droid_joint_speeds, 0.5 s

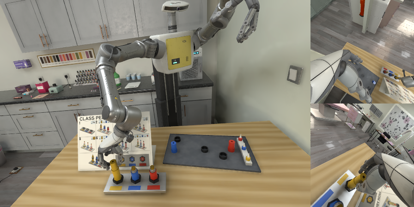R joints 71 74 -107 60 -100 70 -62, 552 -685 114, -1 0 -100, -34 -94 0, 30, tips 15 27 134, 26 74 136, 6 73 135, -11 44 67. L joints 111 2 -31 32 71 -101 81, 694 -204 586, -43 -54 -73, -79 -17 59, 104, tips 9 10 133, 25 -112 135, 6 -113 135, -11 -113 131. Torso joints 894. Base. Camera 1109 -708 593, -83 38 -40, 46 88 -12

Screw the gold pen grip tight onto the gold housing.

[0.00, 0.41, -0.11, 0.50, -0.47, -1.19, -1.14, 0.72, 0.000, 0.000, 0.000, -0.001, -0.002, -0.002, 0.002, 0.000, 0.000, 0.000, 0.001, 0.003, 0.00, 0.00, 0.00, -0.01, 0.00, 0.00, -0.01, 0.00, 0.000, 0.000, 0.000, 0.000, 0.000, 0.000, 0.000, 0.000, 0.000, 0.000, 0.000, 0.000, 0.000, 0.000, 0.000, 0.000]
